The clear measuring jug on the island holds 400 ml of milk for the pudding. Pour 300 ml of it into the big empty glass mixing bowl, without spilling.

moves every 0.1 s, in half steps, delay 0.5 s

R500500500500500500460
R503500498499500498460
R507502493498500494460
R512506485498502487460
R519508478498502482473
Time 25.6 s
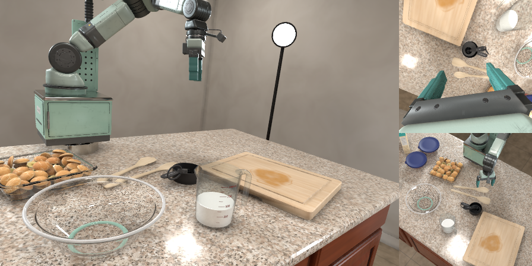C514 R497512494508599493486494401094e432442551

R527514469498504475500
R536518461495506467500
R539522454492508464500
R541526450491510462500
R541532450491514462500
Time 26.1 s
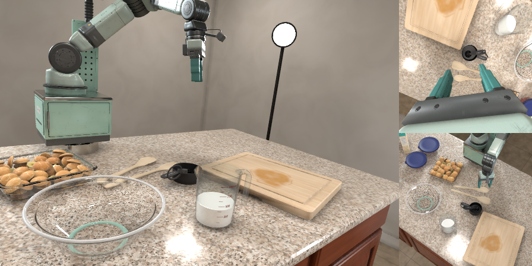C514 R500513491515598492485494401050e431441550

R539534451491516465500
R540538449490518468500e517510472
R539540447490520468500e521516467
R537544448490524471500
R536546449491526472500
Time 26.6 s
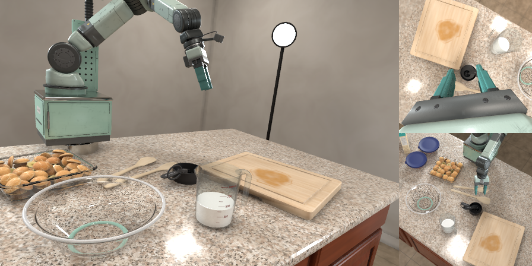C514 R510519480544589484475494403050e431440545

R531550450491530477500
R528552449492532481500
R529552454494534485500
R528552456494536487500
R526552456495538489500
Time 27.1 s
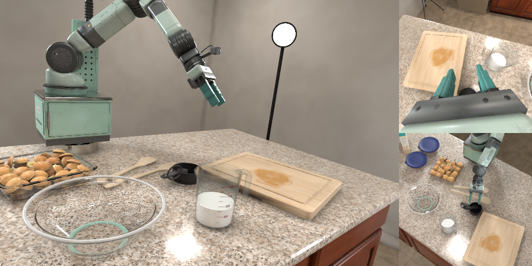C514 R520530467561572467456496410050e437444536

R523552460496538491500
R519548463497536495500
R517548469498534497500
R511538473499530498500
R506532481500526500500
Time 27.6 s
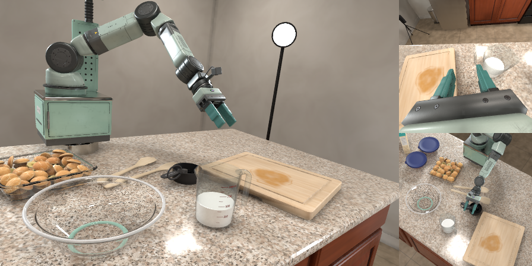C514 R527544454555562444430499429050e449463539

R505522487500518500500
R504516492500512500500
R502508496
hold
hold
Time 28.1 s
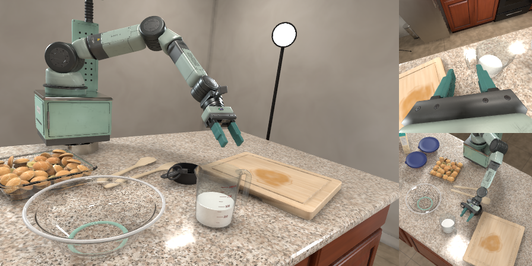C514 R530555446538560430412500452050e454474530

R502502499500500500480
R504508495
R506520491
R514536481497502499500
R520550472496502498500
R526562460493502497500
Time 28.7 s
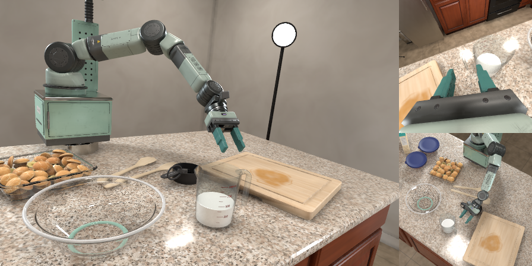C514 R531557445534560428410500457050e455477528

R528566449493502497500
R529562446
R528552445
R523536453499500498500
R517528462
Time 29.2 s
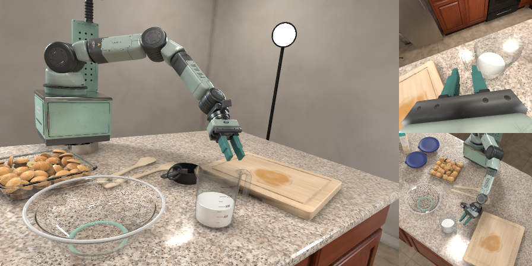C514 R534565440534558426409500458030e458490522

R511516478
R505508487
R504502495
hold
hold
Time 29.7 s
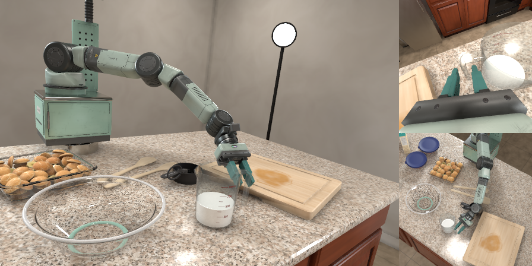C514 R541579428533556424408500460030e455513504

R500502500500500500470
hold
hold
hold
hold
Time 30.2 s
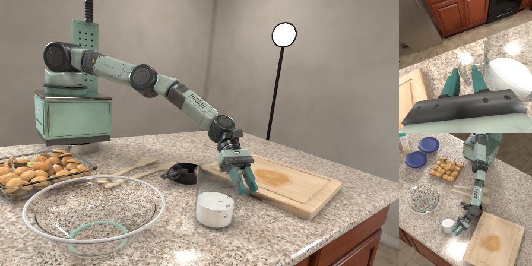C514 R542580425533556424409500459030e454517502

hold
R499498498
R499492498
R500484500
R501470502
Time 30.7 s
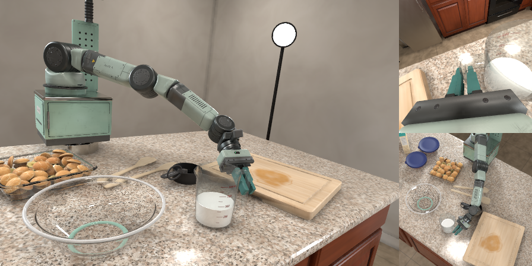C514 R542581425533556424409500459013e454518502

R504454502
R503438501
R497426499
R498424501
R498436501
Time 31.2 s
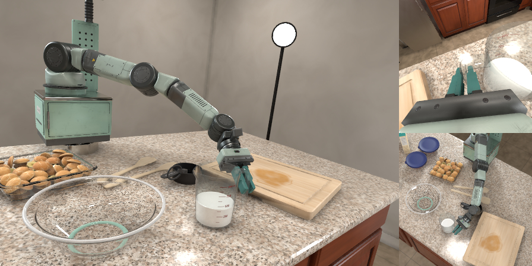C514 R542578425533556424408500460014e454514502

R500452500
R498470501
R497486499498500504500
hold
R500498500
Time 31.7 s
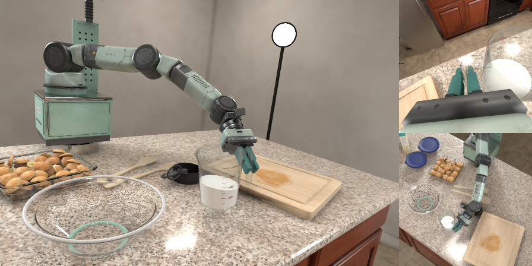C514 R542562425534556425409501460014e455498505

hold
R498496501498500504500
hold
hold
R490496500497498502500
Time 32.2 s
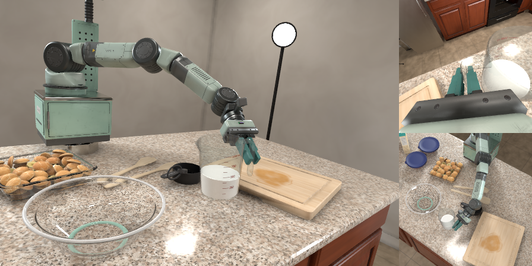C514 R542558425534556424409501460014e455495505

R478492496497496502500e502468525
R459480494498494501500
R446464491499494498500
R433448490501492494500
R423438490503490491500
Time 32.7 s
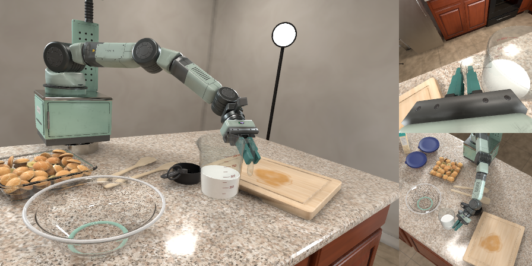C514 R541558425534556424409500459014e455494505

R414442488507490486500
R414452488511492480500e498476557
R419460487513492477500
R422462485515492475500
R431468487516492474500
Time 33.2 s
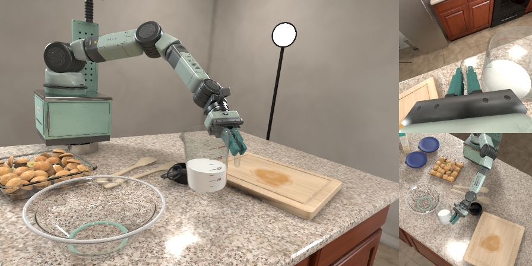C514 R527548423544555429413508452014e454477518

R437472485516492474500
R445478484518494473500
R451484485518496473500e483480451
R462490487518498473500e486490454
R473496489518498476500e488496455
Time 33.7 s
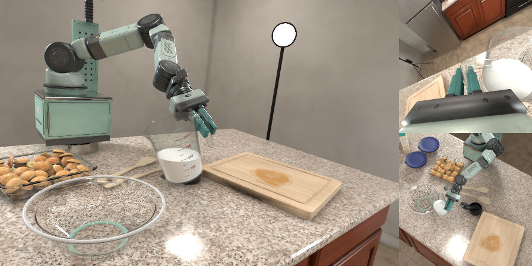C514 R507538419562552441422535448013e452469524

R483498490514498478500
R486500490512500482500
R487500492510500486500
R488498493508500490500
R491498494506500491500
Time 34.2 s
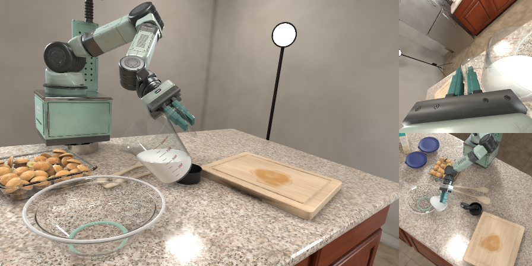C514 R496535416576543452436562454013e448464512

R494498495506500491500
R492498496504500492500
R492498496504500492500
R492498496504500492500
R493498493504500492500
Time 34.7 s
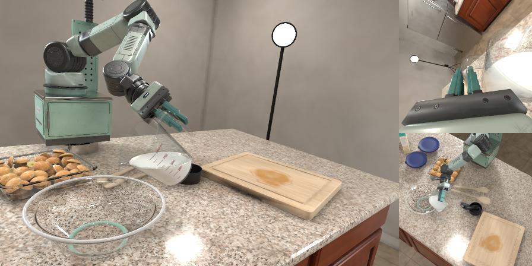C514 R493535414582537456446574461013e445464504

R494496495504500492500e498506489
R491496494505500494500
R492496496505500494500
R491496494504502492500
R492496496504500492500
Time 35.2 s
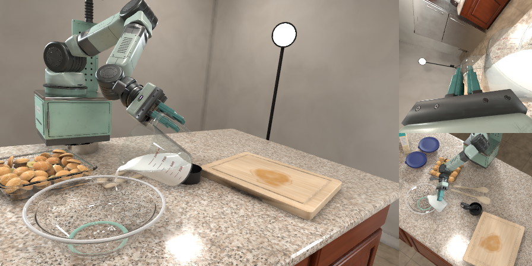C514 R491535413585532458452580465013e444464500

R491496494504500492500
R491496494505500494500
R491496494505500494500
R491496494503500493500
R491498494504500492500
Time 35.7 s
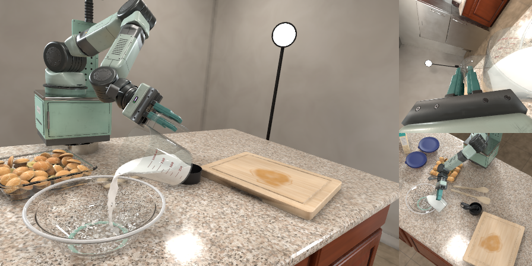C514 R489535411587528459458585469013e443465497

R491500494504500492500
R490500492505500494500
R491500494505500494500
R491498494504500492500e498508489
hold
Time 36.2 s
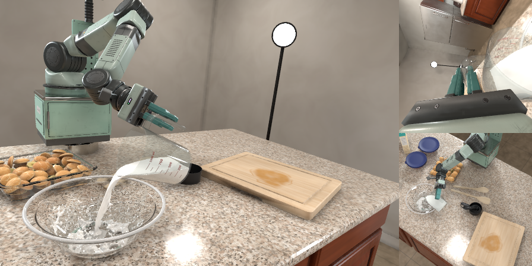C514 R487534410589524460464589473013e441465493

R496500498502500496500
hold
hold
hold
hold
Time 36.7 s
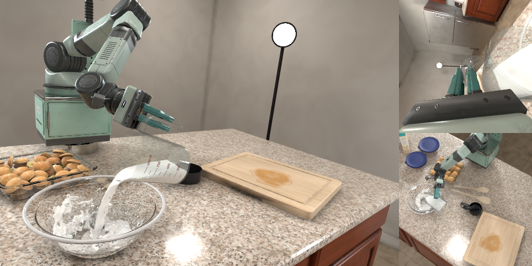C514 R485534408590521461469592477013e440466490

hold
hold
hold
hold
hold
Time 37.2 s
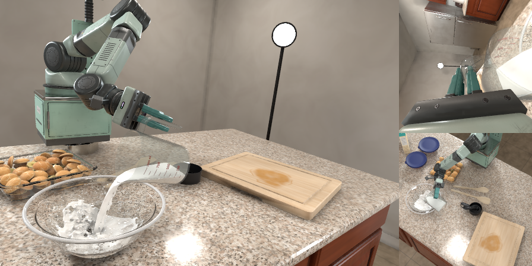C514 R484535408590520462470593478013e440467489

hold
hold
hold
hold
hold
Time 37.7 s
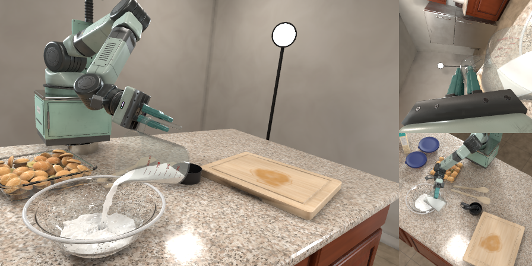C514 R484535408590520462470593478013e440467489

hold
hold
hold
hold
hold
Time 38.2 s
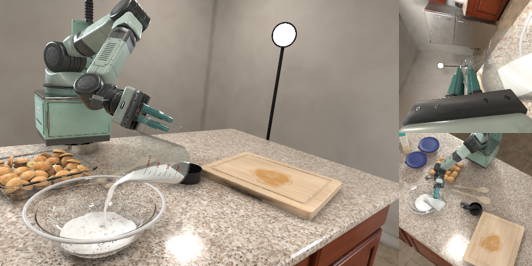C514 R484535408590520461470593478013e440467489

R499498498
R499496498502500499500
R499496498
R499496498501500497500
hold
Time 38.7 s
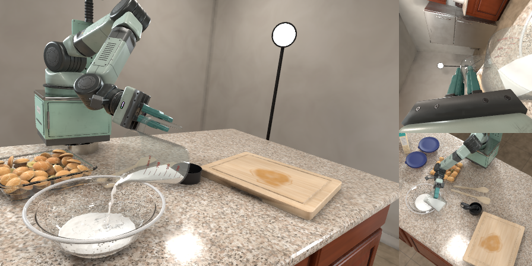C514 R484535408590520461470593478013e440467489

hold
hold
hold
R503498505498500504500
R510498508494500509500
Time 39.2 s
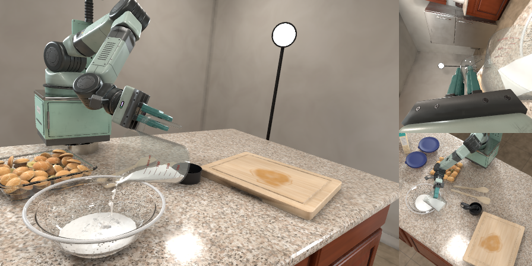C514 R484534407590519462471593479013e439466489

R520500515487500516500
R528502520482500524500
R530504523479500529500e525494558
R530506523477500530500e526500560
R529506521477500530500e523500559
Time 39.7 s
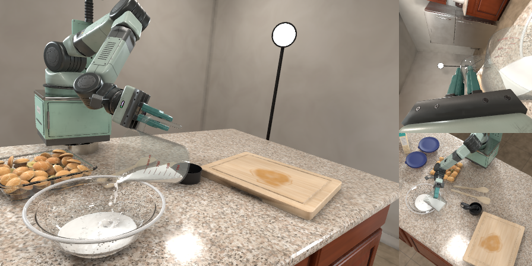C514 R485534408590521461468592477013e440466490

R527502518478500532500e518498555
R526498516476500533500e518498558
R525496515477502530500e514500556
R530502516478502532500e517508556
R535508515478502532500
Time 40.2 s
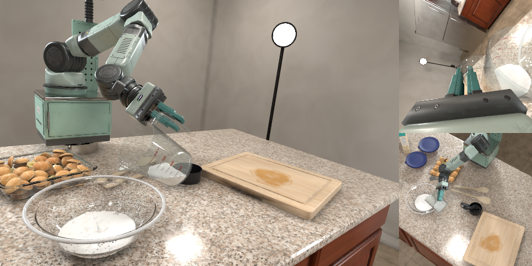C514 R492535414583535456447576461013e445464504

R540514516478504532500
R546520515477506530500
R551526514479506529500
R558534514480508531500
R562536513481510532500
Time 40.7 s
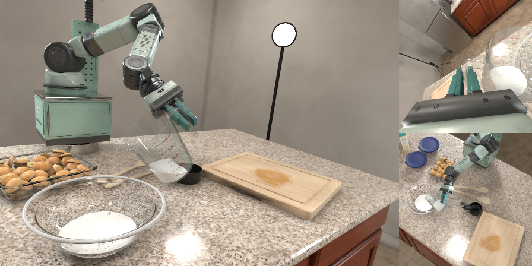C514 R500536418570548447429548449013e450466518

R565538514483510531500
R571538515481510530500
R579536516484510526500
R584538518489510520500
R583546516493512512500
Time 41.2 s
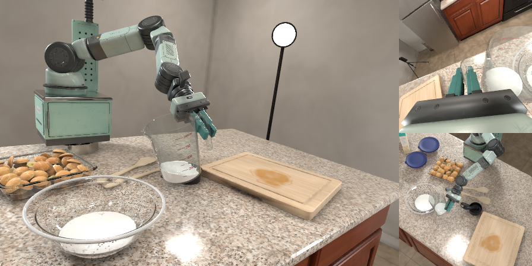C514 R514543421552554433416516448013e454474527

R562574513496510508500
R537592509498506504500
R518594505
R507578503498500501500
R501562502
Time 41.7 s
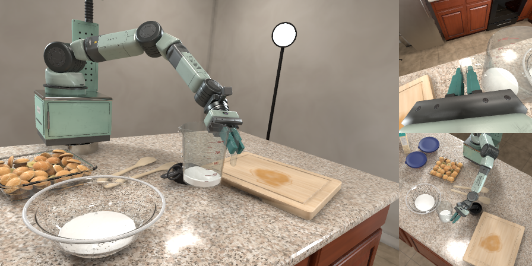C514 R534554426533555423410493456013e455485512

R500546500
R500526500
R498516501
R498506501
hold
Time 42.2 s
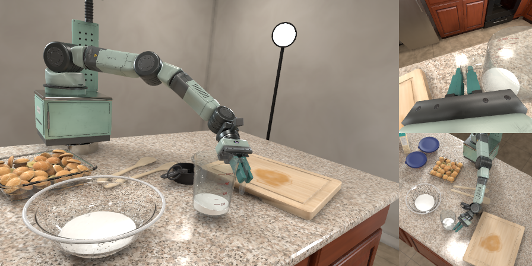C514 R539576427530555422409491459013e456509506

hold
R500500500
R500500500500500500517
hold
hold
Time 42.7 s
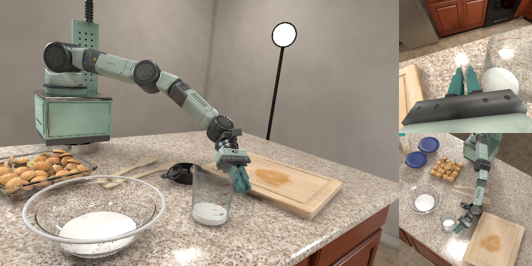C514 R539580427530554422409491459013e455514505

R500502500
R498500501
R497496507
R496488515
R490480528
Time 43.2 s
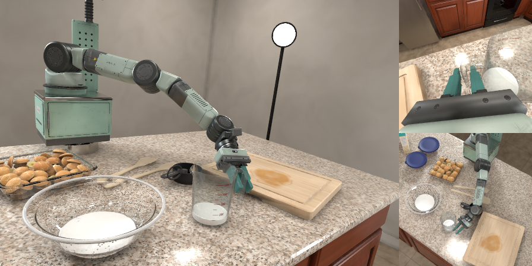C514 R539580427530554422409491459030e455513505

R485470542
R480458552e513424573
R473450557504500499540e506416576
R473440552509502496540
R473438542513502494540
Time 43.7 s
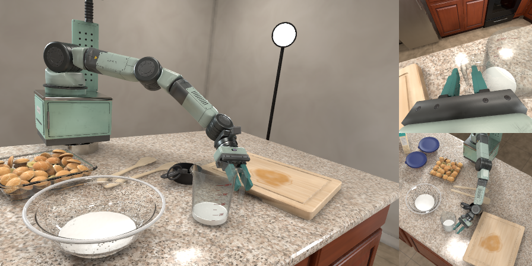C514 R538578430530554422409491459030e457508510

R478440535513502494540
R482452524509502496534
R488466515
R491478508
hold
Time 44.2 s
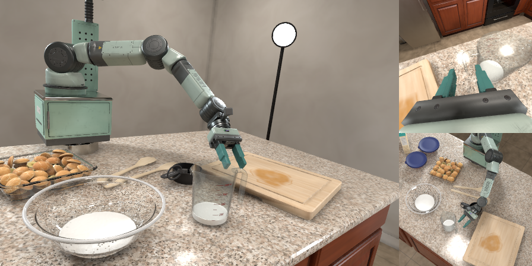C514 R532565443532557425409496459060e457486526

hold
hold
hold
hold
hold
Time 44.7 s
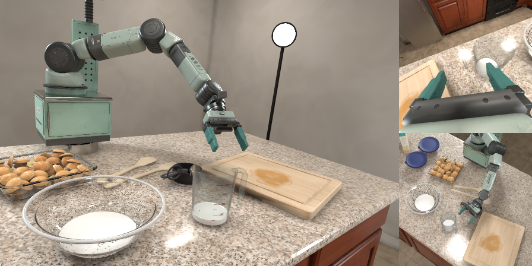C514 R529556447532560427409500459094e455475529

hold
hold
hold
hold
hold
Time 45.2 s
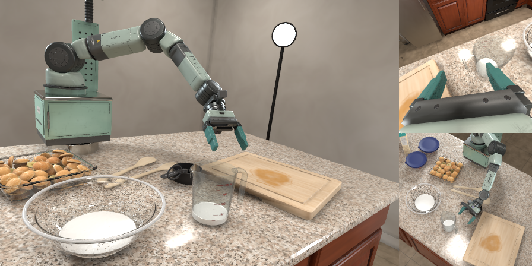C514 R529557447532560427409499459094e455475529

hold
hold
hold
hold
hold
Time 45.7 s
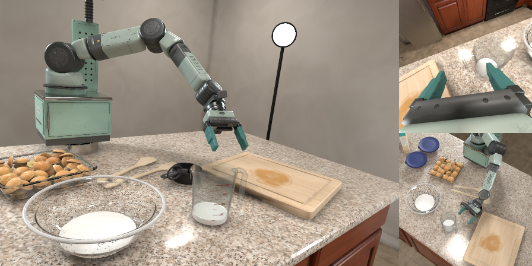C514 R529557447532560427409499459094e455475529

hold
hold
hold
hold
hold
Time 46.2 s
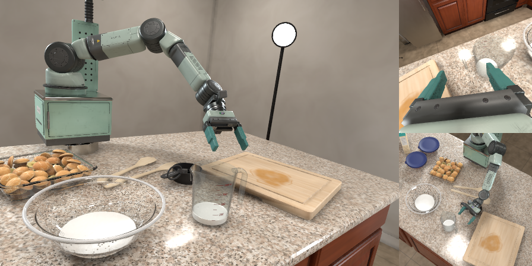C514 R529557447532560427409499459094e455475529

hold
hold
hold
hold
hold
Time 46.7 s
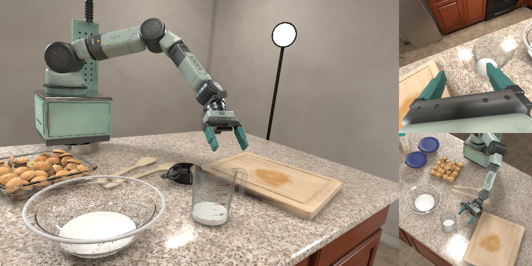C514 R529557447532560427409499459094e455475529

done
